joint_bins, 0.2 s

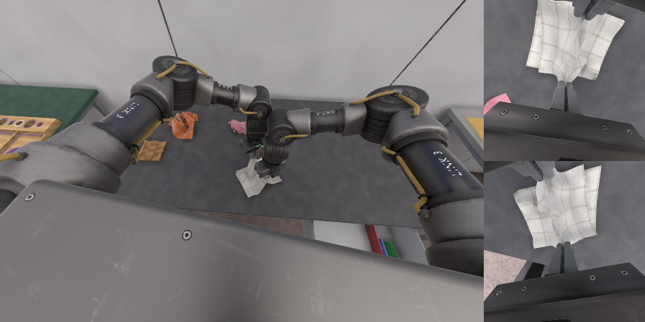R joints 82 3 -110 100 -71 -12 148, 416 -29 900, 0 0 -100, 62 -78 -1, 3. L joints 82 4 -108 81 -70 -5 26, 506 43 900, 0 -1 -100, -62 78 0, 3. Torso joints 843. Base. Head 12 60. Camera 114 14 1522, 49 10 -87, 21 -98 0

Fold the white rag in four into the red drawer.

119 127 123 118 134 121 120 0 120 126 124 118 135 124 121 0 128 128 128 128 128 128
